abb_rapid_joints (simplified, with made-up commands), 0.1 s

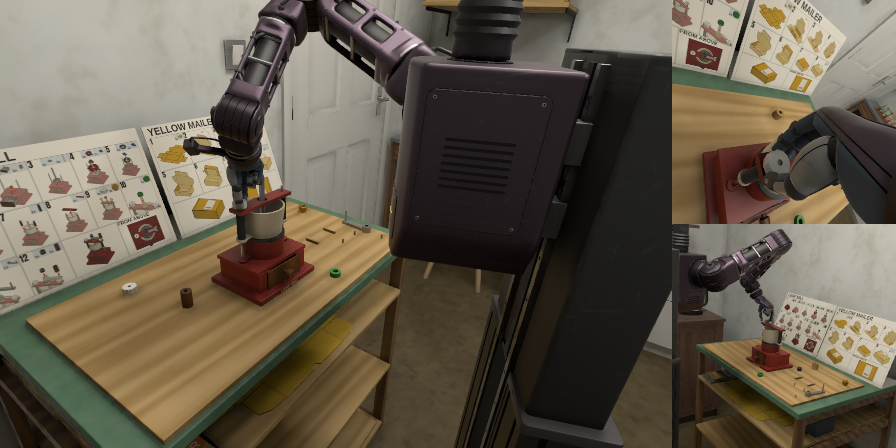R joints 125 25 -142 125 82 -78 158, 427 -179 217, 0 1 -100, 37 -93 -1, 19, tips 13 23 104, 21 55 105, 5 54 104, -8 36 47, -18 35 43. Torso joints 722. Base. Camera 103 488 523, 17 -88 -43, -98 -22 5
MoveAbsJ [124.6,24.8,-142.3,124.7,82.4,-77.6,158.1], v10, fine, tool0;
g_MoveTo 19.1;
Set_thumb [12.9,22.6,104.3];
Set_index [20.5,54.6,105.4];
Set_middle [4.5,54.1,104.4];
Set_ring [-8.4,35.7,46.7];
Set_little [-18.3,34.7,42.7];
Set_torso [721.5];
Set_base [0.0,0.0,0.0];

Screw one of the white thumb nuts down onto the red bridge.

MoveAbsJ [126.4,18.1,-146.4,118.2,96.2,-75.0,164.8], v300, fine, tool0;
g_MoveTo 4.1;
Set_thumb [15.4,34.1,101.3];
Set_index [19.2,46.8,103.4];
Set_middle [4.5,49.1,103.4];
Set_ring [-8.5,35.9,46.4];
Set_little [-18.0,34.7,42.7];
Set_torso [720.4];
Set_base [-0.1,0.1,0.0];
